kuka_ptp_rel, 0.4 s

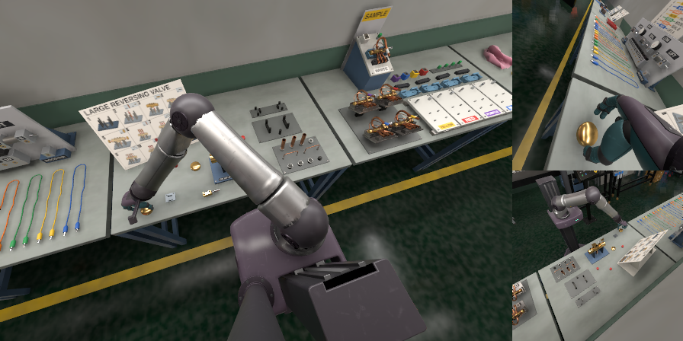R joints -33 69 34 85 67 -13 -102, 365 531 35, 0 2 -100, 35 94 2, 60, tips 15 9 124, 24 84 125, 6 85 125, -10 40 66, -21 39 59. Torso joints 812. Base. Camera 3 137 822, 44 -14 -89, -30 -95 0

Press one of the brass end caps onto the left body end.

PTP_REL {A1 0.40, A2 0.01, A3 0.27, A4 0.32, A5 -0.60, A6 -0.14, A7 0.29}
